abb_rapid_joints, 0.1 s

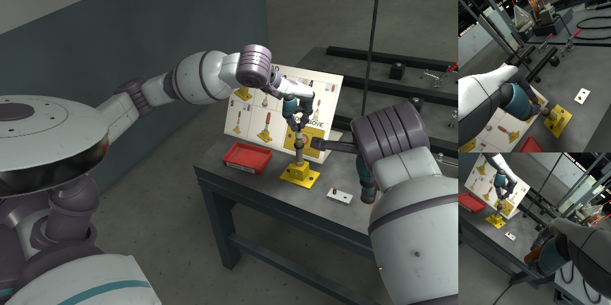R joints 118 65 -60 124 -100 80 -148, 663 -223 300, 0 0 -100, 90 44 0, 20, tips 22 38 153, 30 81 155, 6 75 155. L joints 113 43 -64 110 56 -87 54, 790 112 221, -1 -1 -100, -99 12 0, 0, tips 21 -46 153, 24 -70 155, 9 -55 79. Torso joints 270. Camera 199 -498 849, 38 67 -64, 80 -59 -14
T_ROB_R: MoveAbsJ [118.0,64.8,-59.5,124.0,-100.2,79.6,-147.9], vmax, fine, tool0;
T_ROB_R: g_MoveTo 19.5;
T_ROB_R: Set_thumb [21.5,38.1,153.2];
T_ROB_R: Set_index [29.7,81.0,154.8];
T_ROB_R: Set_middle [6.1,74.9,154.7];
T_ROB_L: MoveAbsJ [112.9,42.8,-64.2,110.4,55.8,-87.0,53.6], vmax, fine, tool0;
T_ROB_L: g_MoveTo 0.0;
T_ROB_L: Set_thumb [20.6,-46.5,152.7];
T_ROB_L: Set_index [24.3,-70.4,154.8];
T_ROB_L: Set_middle [9.0,-55.3,78.8];
Set_torso [269.8];

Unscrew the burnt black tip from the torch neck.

T_ROB_R: g_MoveTo 4.1;
T_ROB_R: Set_thumb [23.5,49.5,150.2];
T_ROB_R: Set_index [29.2,70.5,152.0];
T_ROB_R: Set_middle [6.3,73.9,154.3];
T_ROB_L: MoveAbsJ [114.2,36.5,-66.1,109.4,47.2,-106.0,79.8], vmax, fine, tool0;
T_ROB_L: Set_thumb [23.8,-63.7,146.8];
T_ROB_L: Set_index [27.1,-52.5,148.0];
T_ROB_L: Set_middle [9.0,-55.3,78.7];
